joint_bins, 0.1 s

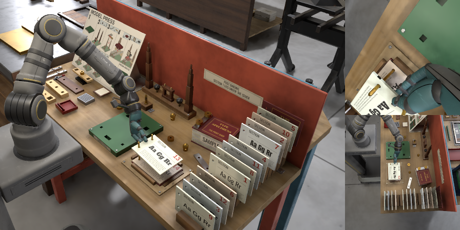R joints -36 41 -51 121 -24 37 -73, 351 -228 954, -14 -98 -13, -7 15 -99, 0, tips 13 34 104, 17 45 105, 4 45 105. Torso joints 592. Base. Camera -235 -948 1765, 56 57 -60, 72 -69 3

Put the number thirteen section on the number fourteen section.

131 130 130 128 130 126 128 0 128 128 128 128 128 128 128 128 128 128 128 128 128
